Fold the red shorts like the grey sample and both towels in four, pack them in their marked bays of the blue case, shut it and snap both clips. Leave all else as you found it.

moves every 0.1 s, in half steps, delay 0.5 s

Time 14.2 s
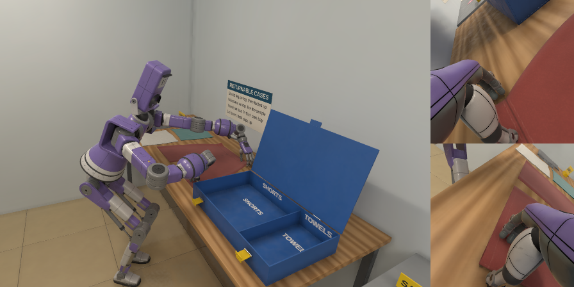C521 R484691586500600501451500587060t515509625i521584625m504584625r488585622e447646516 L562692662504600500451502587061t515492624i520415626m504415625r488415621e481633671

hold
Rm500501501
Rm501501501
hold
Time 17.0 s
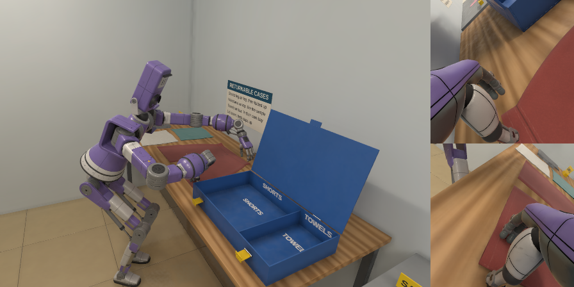C521 R484692586500600501451500587060t515509625i521585625m504584625r488585622e447646516 L562682662509600503451502587061t515491625i520415626m504415625r488415621e476632692

Lt499500500
hold
Lt499499500
L500502500
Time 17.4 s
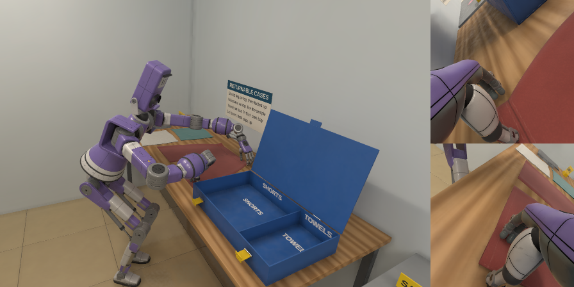C521 R484692586500600501451500587060t515509625i520585625m504585625r488585622e447646516 L562690662509600503451502587061t515491625i520415626m504415625r488415621e476636691

L500504500
L500506500
L500508500
L500508500498500500500
Lt500499499
hold
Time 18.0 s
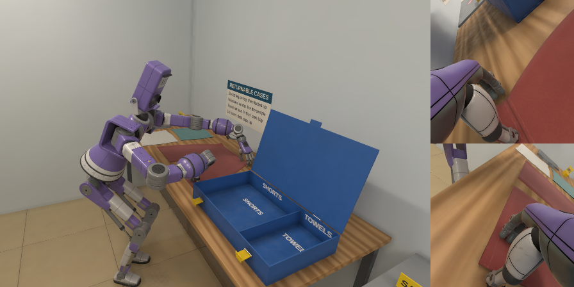C521 R484691586500600501451500587060t515509625i521585625m504585625r488585622e447646516 L562691662509600503451502587061t515491625i520415626m504415625r488415621e476636690

L500508500500500500500
hold
Lt500498501
Ri499500500 Lt501498501
hold
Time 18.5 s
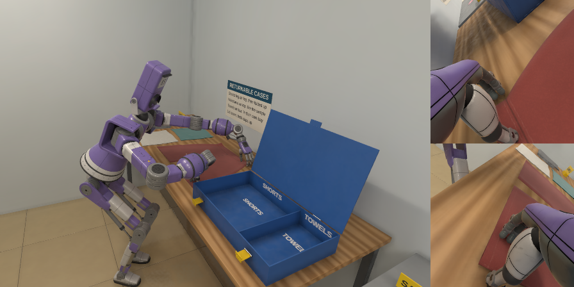C521 R484691586500600501451500587060t515509625i521585625m504585625r488585622e447646516 L562691662509600502451502587061t515492624i520415626m504415625r488415621e476637690

hold
Rt500502499i500498500m500498500r500498500 L500508502t501497500i501502499m500503500r500502500
R500506500t500504500i500497500m500499500r500494500 Li501503499
R498506502t500499500i501499500r500498500 L498508504t501495500i500504500m500504500r500504500
R498506504t500501500r500497500 L498508504t501495500i500502500m500501500r500506500
R498506504t500509499i500495500m500498500r500497500 L498508504t500499500r500502500
Rt500503499i500497500m500497500r500497500 L498508504t500499500m499500500r500503500
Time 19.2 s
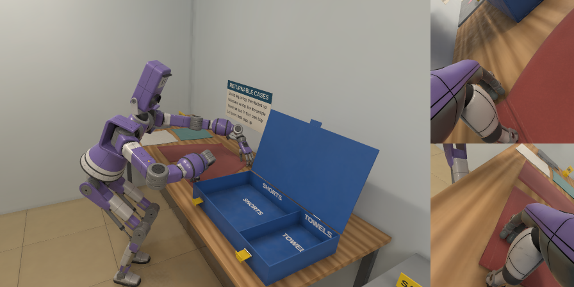C521 R484691586500600501451500587060t515509625i520585625m504585625r488585622e447646516 L562691662509600503451502587061t514492624i520415626m504415625r488415621e476637690

R498506502t500504500i500495500m500495501r500496500 L498508504t501490500i500505500m500503500r500504500
R498506502t500501500i500495500 L499508506t500497500i500503500r500503500
R498506504t500504500i500495500m500496500r500496500 L499508506t500495500i500505500m500505500r500504500
Rt500503500i500498500m500499500r500496500 L498508504t500496500i500504500m500505500
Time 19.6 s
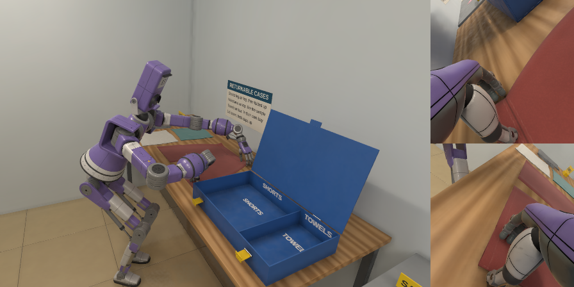C521 R484692586500600500451500587057t515511625i521583625m504583625r488582622e447646516 L561691663509600503451502587055t515489624i521419625m504419625r488419621e476637691

R498508502t501515498i500492499m500496499r500496500 L498508504t500491499i500505499m500502499r500503500
R498506502t502525494i500485498m500493499r500497500 L498508504t501479496i500512498m500505498r499503500
R498506502t502530491i500482496m501491498r500497500 L498508504t503468492i499517497m500508498r499504500
R500506502i500484497m501491499r500495500 Li499515497m500509498r500504500
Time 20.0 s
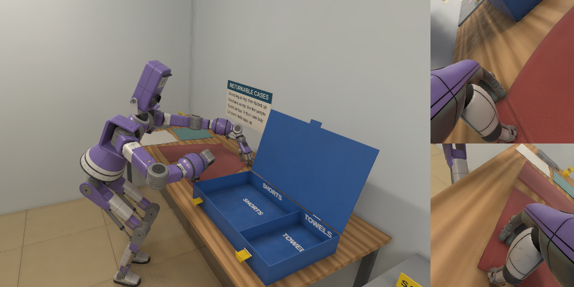C521 R483692587500600500451500587048t515516624i521579625m504579625r488577622e447646516 L561691664509600503450502587049t515485624i521422625m504420625r488423621e475637692

R500506502t501511496i500489497m500492499r500493500 L498506504t502480494i499512497m500509499r500505500
R498504502t500502501i500493499m500495500r500493500 Lt500491498i500509498m500508500r500507500
R498506502t500499502r500494500 L499506506t500495499i500508498r500507500
R498506502t499497503i500495500m500498501r500496500 L498506504t500497500i500508499r500506500
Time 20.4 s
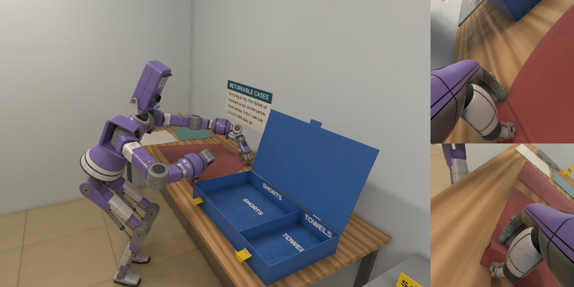C521 R483692588500600500451500587029t516529623i521572625m504574624r488573622e447646516 L561692665509600503451502587037t515479623i521428624m504425624r488426622e475637693

R496506504t500498502r500496500 L499508506t499499500m500503500r500505500
Ri500497500 L497510506t499501501i500506499m500502500r500504500
R498506504t500502500i500496499m500498500r500496500 L497510508t499499501i500507499m500503500r500503500
R498508504t500502500 L497510508r500503500
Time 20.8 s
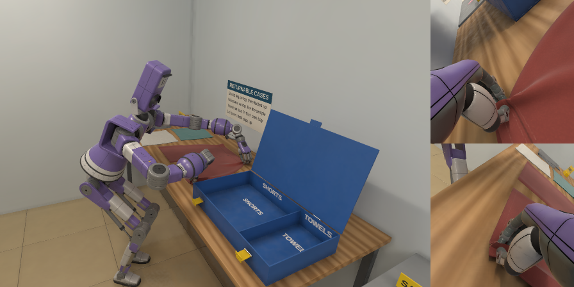C521 R482692588500600500451500587002t517546617i521562623m504564623r488566622e448646516 L560692665509600502451502587004t517456619i520438623m504435623r487432622e474637694

R496506504t500506498i500495499m500497500 L497510508t500493498i500509498m500504499
R496506504t501510496i499493498m500497499 L497510508t500491497i500511497m500505499r500503500
R496506504t502515494i499490497m500495499r500499500 L499510508t501487495i500514496m500506498
R496506504t502518492i499488496m500495498r500498500 L499510508t501487494i499514495m500506498
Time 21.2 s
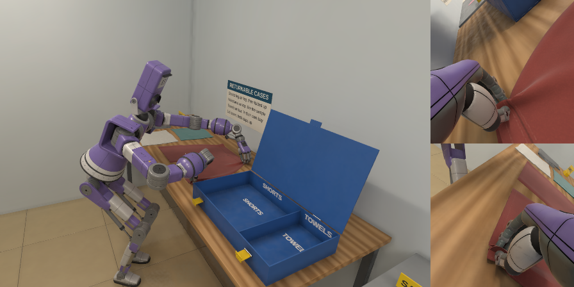C521 R482692589500600500451500587004t516542621i521559624m504562624r488561622e448646517 L560692665509600502451503587004t517457620i521439624m504438624r487439622e474638695

R498506504t502519491m500494498 L497510508t501482492i499516494m501508497r500502500
R498506504t502520491i500487495m500494498r500498500 L497512508t501481491i499517493
R496506504i500486495 L497510508t502480491i499518493
R496506504m501493498r500498500 L497510508m500508497r500501500
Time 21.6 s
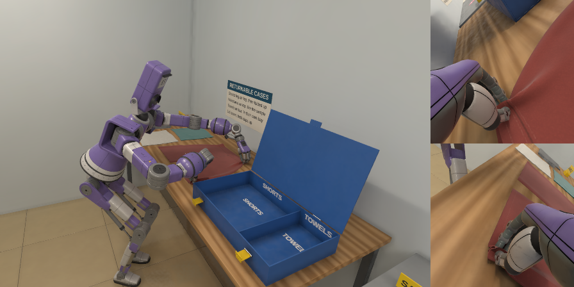C521 R482692590500600500451500587002t516542621i521558624m504559624r488559622e448647517 L559692666509600502451503587003t517457621i521440625m504439624r487442622e473638696

R496508504t502521490i499485494 L497510508t501480490r500501500
Rr500498500 L499510508i499519493m500509497r500502500
R498506502i499485494m500493497 Lt502480490
hold
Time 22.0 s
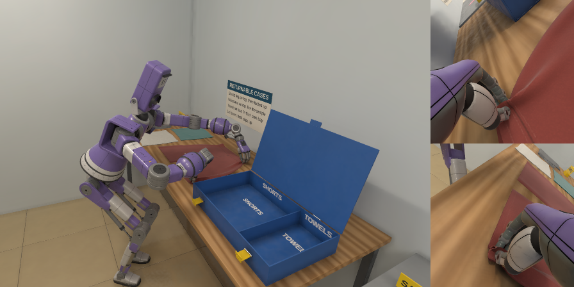C521 R481692591500600500451500587000t516543621i520558624m504558624r488557622e448647517 L559692667509600502451503587001t517457621i521440625m504441625r487444622e473638697

Lt502479490i499520492m500509496
Rt502522490 Lr500501500
Li498520492
Lt500478489
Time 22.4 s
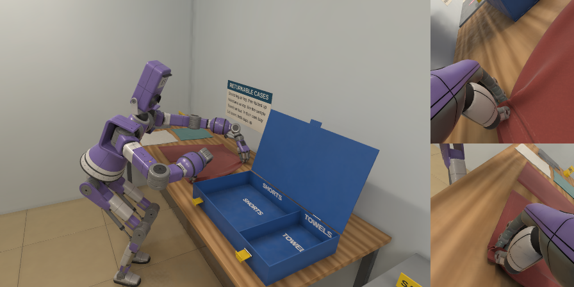C521 R481692591500600500451500587000t516543621i521558624m504558624r488555622e448647517 L558691668509600502451503587001t517456621i521440625m504441625r487445622e473638698

Ri498484494m501492497r500499499
hold
R498492502 L498502504r500501500
R497470506t503523489i500483493r500499500 L499490508
R495452510r500499500 L497480508502500502500
R493446513500498502500m500492496 L495472506m501508497
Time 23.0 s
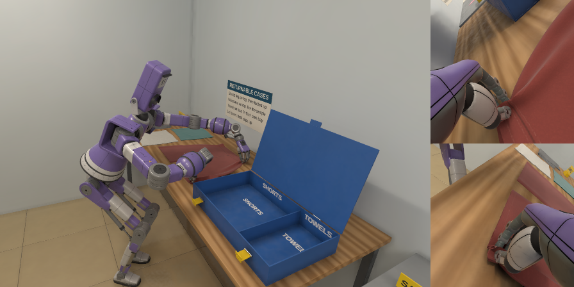C521 R481692591500600500451500587000t516543622i521558625m504558625r488555622e448647517 L558691668509600502451503587000t518457622i522440626m503443625r487447622e473638698

R491446515i500482493r500499500 L497472506502500500500t501477489
R489448517 L497476508
R490448521m501491496r500499500 L497480508i497520492
R486450525e515474509 L497482508i497521492r500501500
R484450527r500499500 L497482508m501508496
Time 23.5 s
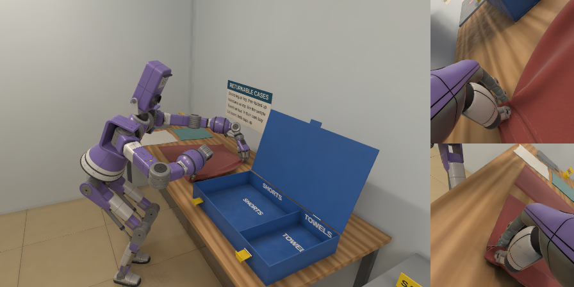C521 R480686593500600500451500587000t516543622i520558625m504557625r488554621e449645517 L558689669508600502451502587000t518457622i522441626m504443625r487448622e472637699

R482454530i498482492 L495482508
R481458532t502524488 L495484508t502476488i502522491
R481462534r500499500 L495484508
R481464534 L497484508
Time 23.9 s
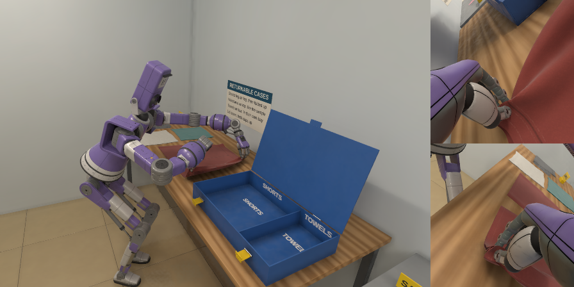C521 R478675596499600500450500587000t517543622i522558625m503557625r488553622e452641519 L557684670508600503451501587000t518457622i521440626m504444625r487448622e471634701

R481466536 L497486508
R479468538 L495486508
R477470540 L495486510
R476474544e518478525 L495488510
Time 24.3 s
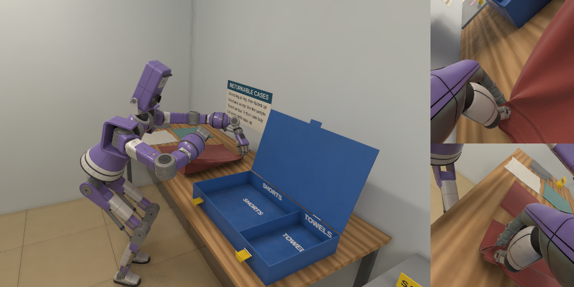C521 R474665602499600500450500587000t517543622i522558625m504557625r488553622e455636522 L556680672509600503451501587000t518457622i517440626m504446624r487449622e471633703

R474476544 L495488508
R474478546 L495488508
R472480549 L497488508
R479486536 L497494506
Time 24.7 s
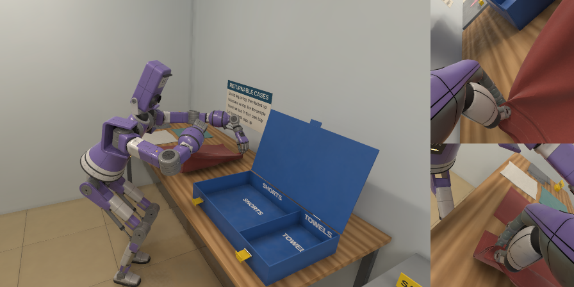C521 R470658610499600499450500587000t517543622i521558625m504557625r488552622e459632527 L555677674508600503451501587000t518457622i516441626m504446624r487449622e470632705

R489494517 L498498504
hold
hold
hold
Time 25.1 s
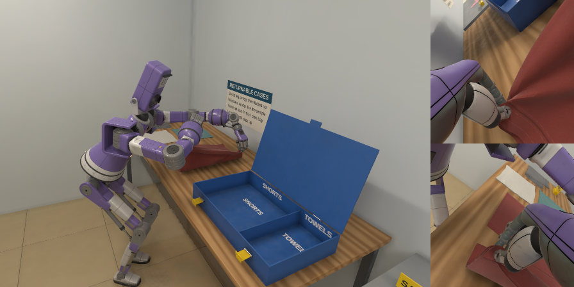C521 R465652619499600499450500587000t517543622i521558625m504557625r488552622e463628533 L554674676509600503451501587000t518457622i516441626m505446624r487449622e469631707

hold
hold
hold
hold
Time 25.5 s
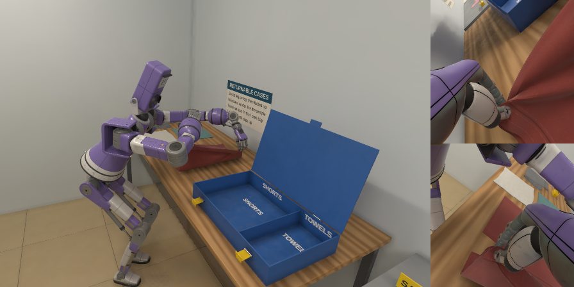C521 R462651624499600500450500587000t517543622i521558625m504557625r488552622e465627537 L554674677508600503451501587000t518457622i516441626m505446624r487449622e468630708

B498503500
B494509500
B489516500
B485521500
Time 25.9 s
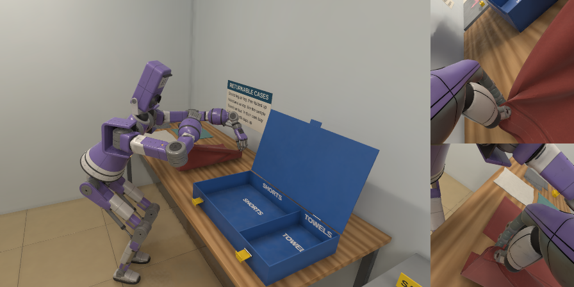C521 R462651624499600500450500587000t517543622i521558625m504557625r488552622e465627537 L554674677508600503451501587000t518457622i516441626m505446624r487449622e468630708

B482526500
B479530500
B477533500
B475535500
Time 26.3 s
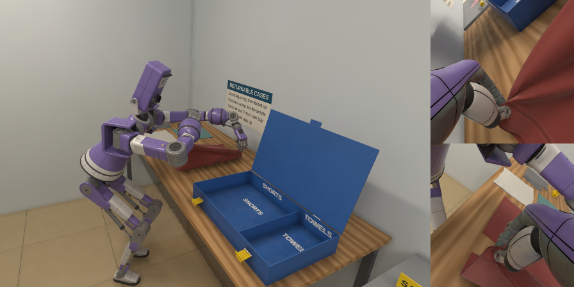C521 R461651625499600500450500587000t517543622i521558625m504557625r488552622e464627538 L553674678508600504451501587000t518457622i516441626m505446624r487449622e467630709

B475536500
B474537500
B475536500
B477533500
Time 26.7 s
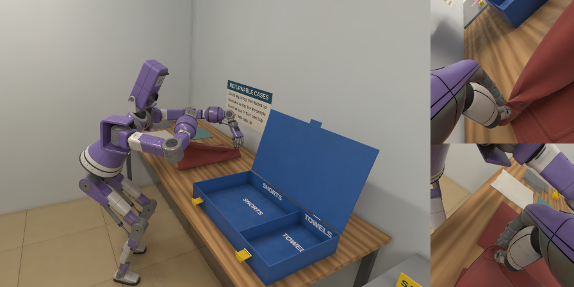C521 R455651637499600500450500587000t517543622i521558625m504557625r488552622e458627550 L547674689508600503451501587000t518457622i516441626m505446624r487449622e461630720

B479530500
B481527500
B484522500
B488517500
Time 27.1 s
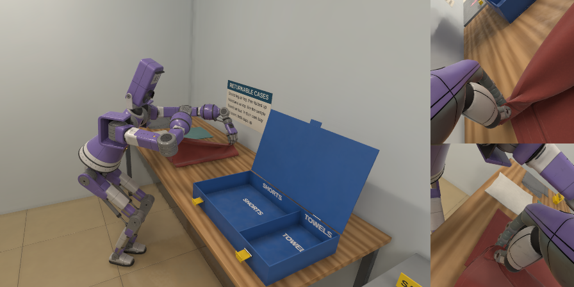C521 R446651653499600500450500587000t517543622i521558625m504557625r488552622e449627566 L537674705508600503451501587000t518457622i516441626m505446624r487449622e452630737

B493511500
hold
hold
hold
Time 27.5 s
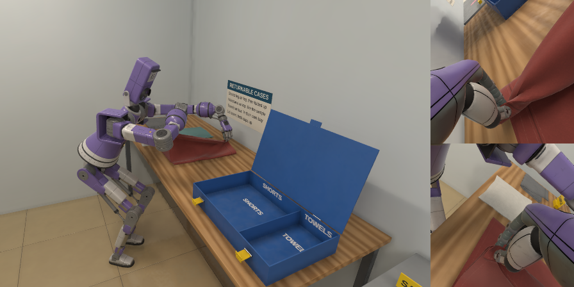C521 R438651667499600500450500587000t517543622i521558625m504557625r488552622e441627580 L529674720508600503451501587000t518457622i516441626m505446624r487449622e444630751

hold
hold
hold
hold
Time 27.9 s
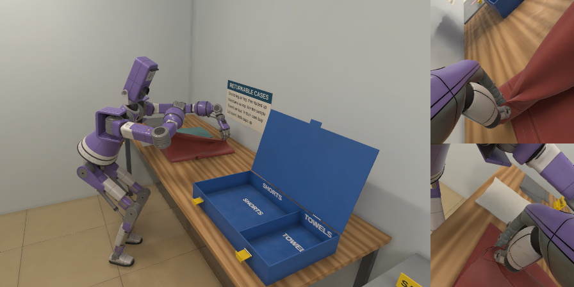C521 R435651673499600500450500587000t517543622i521558625m504557625r488552622e438627585 L526674725509600503451502587000t518457622i516441626m505446624r487449622e441630756

R491508517498500498500 L498502502496500498500
R483516534496500496500 L498502504492500497500
R479520540494500497500 L497504508490500495500
R481520538494500497500 L499504506490500495500
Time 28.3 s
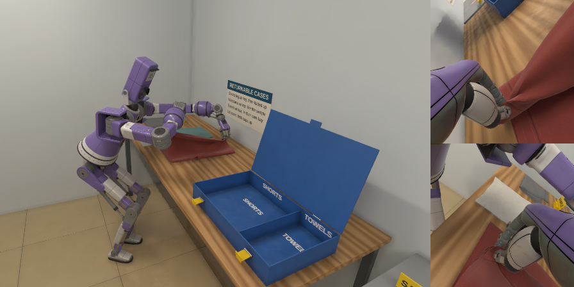C521 R435651672499600500450500587000t517543622i521558625m504557625r488552622e438627585 L527674725508600503451501587000t518457622i516441626m505446624r487449622e441630756

R481522538494500497500 L497508506490500495500
R481524536496500494500 L499506506490500495500
R483526534496502494500 L497508506490500495500
R483526532496502496500 L496508504490500495500
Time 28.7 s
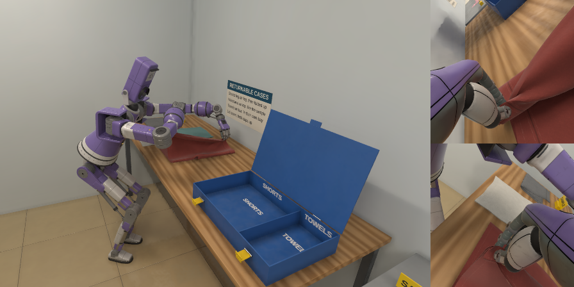C521 R433652676500600498450502587000t517543622i521558625m504557625r488552622e440627588 L526674725509600501451504587000t518457622i516441626m505446624r487449622e440631757

R483526532494500497500 L499510506492500495500m500507497
R485528531494500497500 L499510506490502495500
R486528527496500496500e505496534 L497510506490502497500
R486530525496500496500 L497510506490500497500
